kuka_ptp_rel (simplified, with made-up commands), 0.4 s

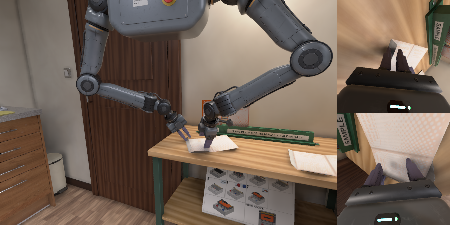R joints -16 44 -66 110 28 -38 -65, 209 -133 833, 48 23 -85, -76 -37 -53, 65. L joints -3 25 -61 97 -8 -38 -77, 260 -32 825, 28 -50 -82, 41 -71 57, 18. Torso joints 604. Base. Camera -692 -223 1164, 94 28 -21, 28 -96 -3

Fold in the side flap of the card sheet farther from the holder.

R: PTP_REL {A1 -0.03, A2 0.20, A3 0.05, A4 0.13, A5 -0.03, A6 -0.01, A7 0.06}
R: GRIP(66.3)
L: PTP_REL {A1 0.58, A2 -1.57, A3 -0.62, A4 -3.80, A5 0.81, A6 2.16, A7 -0.77}
L: GRIP(17.7)
